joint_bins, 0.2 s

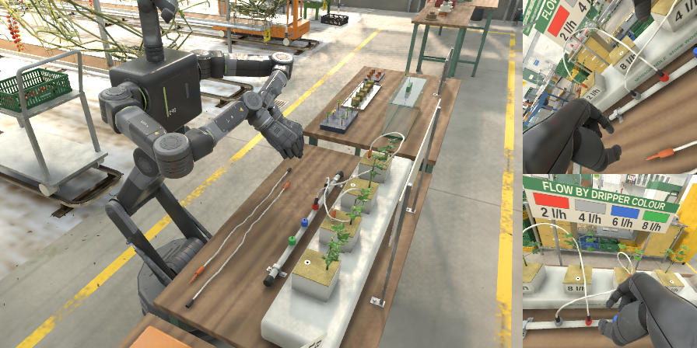R joints 84 23 -81 107 40 -84 113, 526 12 256, 21 41 -89, 92 -38 5, 11, tips 15 28 124, 15 65 125, 6 44 74, -10 40 66, -21 39 60. L joints 84 41 -96 121 40 -95 88, 451 172 162, 3 20 -98, -98 -17 -6, 10, tips 15 -29 124, 15 -65 125, 6 -44 74, -10 -40 66, -21 -39 60. Torso joints 335. Base. Camera 953 -1012 917, -40 73 -56, 88 47 -1

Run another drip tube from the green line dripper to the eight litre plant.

133 153 128 142 139 128 108 28 128 128 128 128 128 128 128 128 128 128 128 128 128 128 128 125 126 123 128 122 130 133 27 128 128 128 128 128 128 128 128 128 128 128 128 128 128 128 128 128 128 128
